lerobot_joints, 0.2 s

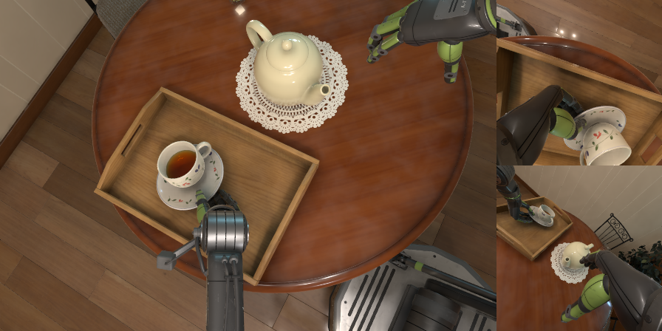R joints 72 82 -39 128 85 -89 39, 384 -323 248, 0 0 -100, 100 9 0, 96, tips 15 -13 123, 21 105 124, 4 106 125, -12 107 122, -28 105 102. L joints 82 14 -93 72 69 -64 -149, 636 -4 41, 76 -43 -48, 39 -29 87, 1, tips 15 -36 123, 21 -52 125, 3 -51 124, -12 -48 122, -27 -50 109. Torso joints 299. Camera 398 38 775, 24 -19 -95, -87 -48 -12
{"right_j1.pos": 72.4, "right_j2.pos": 81.6, "right_j3.pos": -39.2, "right_j4.pos": 128.2, "right_j5.pos": 84.7, "right_j6.pos": -89.4, "right_j7.pos": 38.9, "right_grip.pos": 100, "right_thumb_x.pos": 15.3, "right_thumb_y.pos": -12.6, "right_thumb_z.pos": 122.9, "right_index_x.pos": 20.6, "right_index_y.pos": 105.4, "right_index_z.pos": 124.0, "right_middle_x.pos": 3.7, "right_middle_y.pos": 106.5, "right_middle_z.pos": 124.9, "right_ring_x.pos": -12.5, "right_ring_y.pos": 107.2, "right_ring_z.pos": 121.7, "right_little_x.pos": -27.8, "right_little_y.pos": 104.7, "right_little_z.pos": 102.0, "left_j1.pos": 82.2, "left_j2.pos": 13.8, "left_j3.pos": -92.9, "left_j4.pos": 71.9, "left_j5.pos": 68.8, "left_j6.pos": -63.5, "left_j7.pos": -148.7, "left_grip.pos": 1, "left_thumb_x.pos": 14.6, "left_thumb_y.pos": -35.7, "left_thumb_z.pos": 123.4, "left_index_x.pos": 20.6, "left_index_y.pos": -52.4, "left_index_z.pos": 125.0, "left_middle_x.pos": 3.2, "left_middle_y.pos": -51.3, "left_middle_z.pos": 124.2, "left_ring_x.pos": -12.4, "left_ring_y.pos": -48.1, "left_ring_z.pos": 122.1, "left_little_x.pos": -27.5, "left_little_y.pos": -49.6, "left_little_z.pos": 109.3, "t1.pos": 299.3}

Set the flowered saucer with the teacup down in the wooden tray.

{"right_j1.pos": 72.4, "right_j2.pos": 81.5, "right_j3.pos": -39.2, "right_j4.pos": 128.2, "right_j5.pos": 84.7, "right_j6.pos": -89.4, "right_j7.pos": 38.9, "right_grip.pos": 100, "right_thumb_x.pos": 15.4, "right_thumb_y.pos": -12.7, "right_thumb_z.pos": 122.7, "right_index_x.pos": 21.1, "right_index_y.pos": 106.2, "right_index_z.pos": 124.2, "right_middle_x.pos": 3.7, "right_middle_y.pos": 106.5, "right_middle_z.pos": 124.8, "right_ring_x.pos": -12.4, "right_ring_y.pos": 106.5, "right_ring_z.pos": 121.7, "right_little_x.pos": -27.8, "right_little_y.pos": 104.9, "right_little_z.pos": 102.2, "left_j1.pos": 82.8, "left_j2.pos": 10.2, "left_j3.pos": -91.5, "left_j4.pos": 64.4, "left_j5.pos": 75.4, "left_j6.pos": -69.2, "left_j7.pos": -154.0, "left_grip.pos": 0, "left_thumb_x.pos": 15.4, "left_thumb_y.pos": -54.9, "left_thumb_z.pos": 116.5, "left_index_x.pos": 19.6, "left_index_y.pos": -39.0, "left_index_z.pos": 118.9, "left_middle_x.pos": 4.4, "left_middle_y.pos": -45.2, "left_middle_z.pos": 121.2, "left_ring_x.pos": -11.8, "left_ring_y.pos": -45.7, "left_ring_z.pos": 120.9, "left_little_x.pos": -27.4, "left_little_y.pos": -50.1, "left_little_z.pos": 109.4, "t1.pos": 299.3}
